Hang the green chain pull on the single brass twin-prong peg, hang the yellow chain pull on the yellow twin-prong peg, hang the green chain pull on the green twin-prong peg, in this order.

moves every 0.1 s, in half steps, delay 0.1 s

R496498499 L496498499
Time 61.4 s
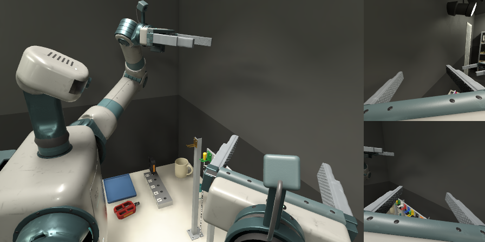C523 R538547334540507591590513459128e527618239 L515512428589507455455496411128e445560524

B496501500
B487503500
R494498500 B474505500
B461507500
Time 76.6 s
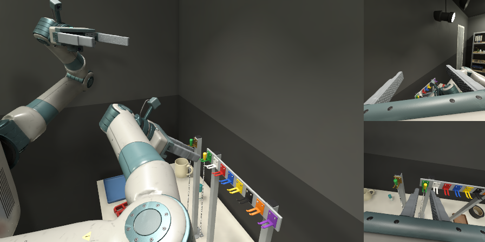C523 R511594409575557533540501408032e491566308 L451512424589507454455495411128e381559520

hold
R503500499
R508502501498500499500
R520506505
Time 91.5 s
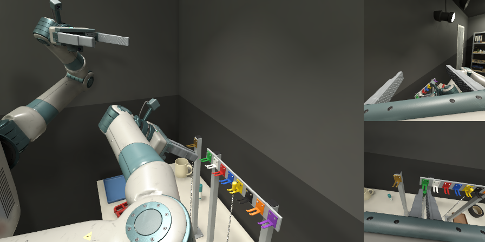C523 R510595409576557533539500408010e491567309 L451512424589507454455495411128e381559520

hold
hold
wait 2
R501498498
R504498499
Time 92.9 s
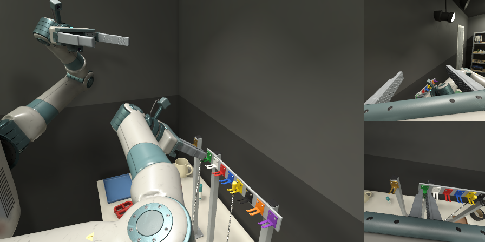C523 R518595412575557532539500408010e491568310 L451512424589507455455495411128e381559520

R510508501
R503508499
hold
R499502497500500500522
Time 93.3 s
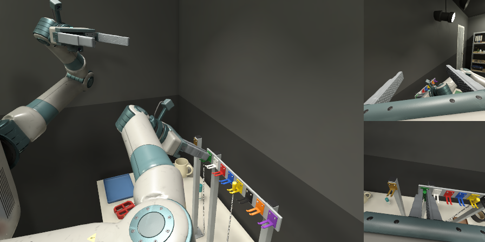C523 R520597413576557533539500408010e491569310 L451512424589507454455495411128e381559520

hold
hold
hold
R497498497
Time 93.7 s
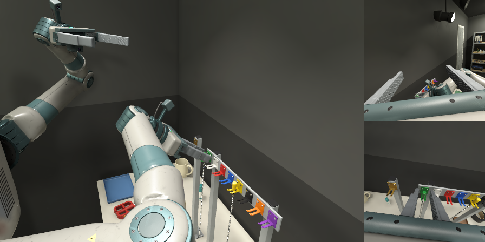C523 R520597413576557532539500408032e491569310 L451512424589507454455495411128e381559520

hold
hold
hold
hold
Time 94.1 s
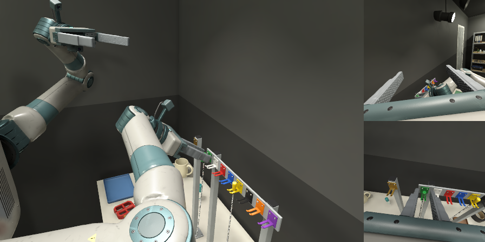C523 R520597413576557532539500408032e491569310 L451512424589507454455495411128e381559520

R489494494
R479492488
R459484479e498484495
R441478470500500500513e496478492
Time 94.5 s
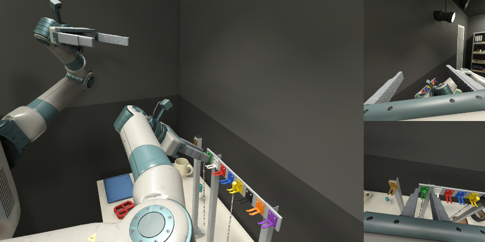C523 R517596412576557533539500408032e491569309 L451512424589507454455495411128e381559520

R420470463e494468494
R407466458500500500523e493464495
R405464458e486438493
R414468461500500500513e478418490
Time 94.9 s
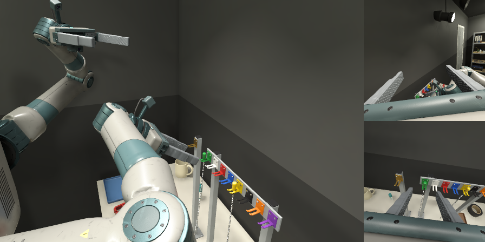C523 R504591406576557533540500408069e490562308 L451512424589507454455495411128e381559520

R435476468e477424492
R453482477
R474490484
hold
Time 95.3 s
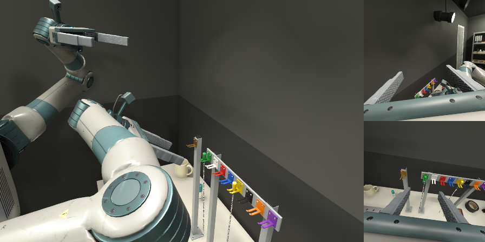C523 R495588402576556533540500408082e487552307 L451512424589507454455496411128e381559520

hold
hold
R497498497
hold
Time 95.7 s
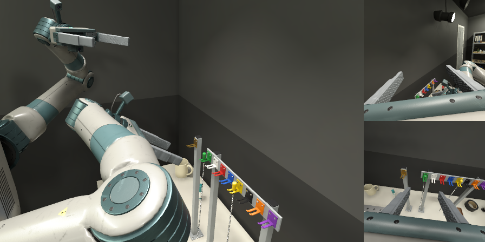C523 R495588402576557533540500408082e487552307 L451512424589507454455495411128e381559520

hold
hold
hold
hold
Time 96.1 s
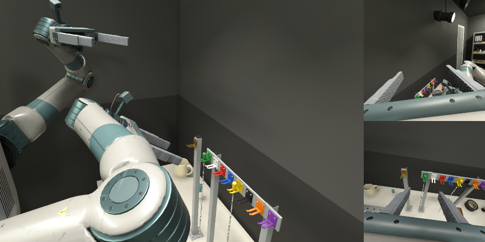C523 R494588402576557533540500408082e487552307 L451512424589507454455495411128e381559520

hold
hold
hold
hold
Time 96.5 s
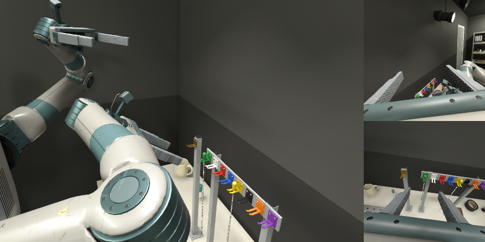C523 R494588402576557533540500408082e487552307 L451512424589507454455495411128e381559520

hold
hold
hold
hold
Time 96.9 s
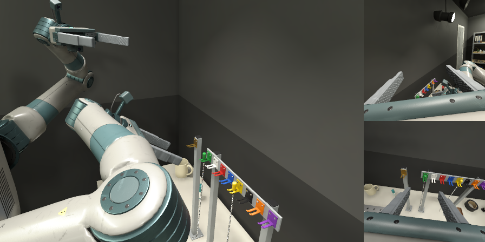C523 R494588402576557533540500408082e487552307 L451512424589507454455495411128e381559520

hold
hold
hold
hold
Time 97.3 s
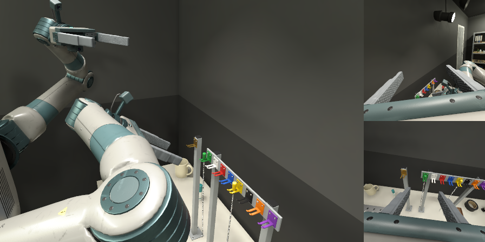C523 R494588402576557533540500408082e487552307 L451512424589507454455495411128e381559520

hold
hold
hold
hold
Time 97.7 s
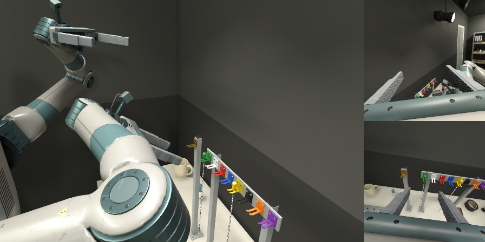C523 R494588402576557533540500408082e487552307 L451512424589507454455495411128e381559520

hold
hold
hold
hold
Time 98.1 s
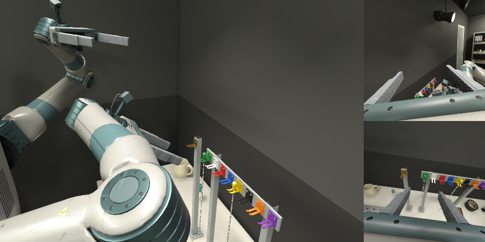C523 R494588402576557533540500408082e487552307 L451512424589507454455495411128e381559520

done
